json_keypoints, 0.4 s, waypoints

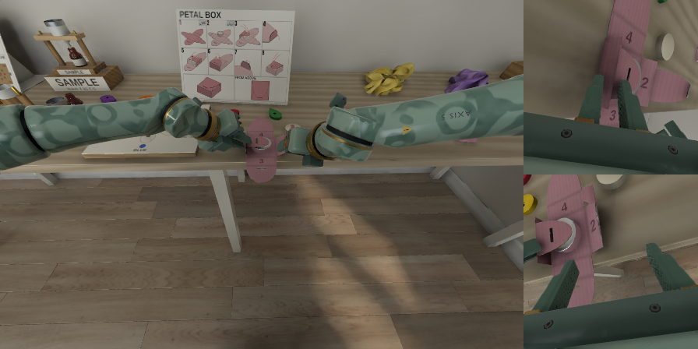R 605 -101 55, 66 17 -73, 0 -97 -23, 82. L 665 42 36, 45 -55 -70, -1 -79 61, 19. Base. Head -1 48. Camera 236 -1 379, 67 -1 -75, -2 -100 0
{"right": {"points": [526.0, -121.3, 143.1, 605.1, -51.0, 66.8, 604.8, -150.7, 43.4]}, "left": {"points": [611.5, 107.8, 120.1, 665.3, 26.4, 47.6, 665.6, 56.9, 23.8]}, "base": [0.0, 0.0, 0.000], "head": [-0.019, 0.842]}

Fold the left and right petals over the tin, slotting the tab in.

{"right": {"points": [556.4, -144.4, 141.1, 627.9, -93.4, 56.4, 627.8, -135.3, 42.6]}, "left": {"points": [612.0, 107.4, 118.9, 665.7, 26.5, 45.8, 666.0, 56.7, 22.5]}, "base": [-0.1, -0.1, 0.000], "head": [-0.017, 0.841]}
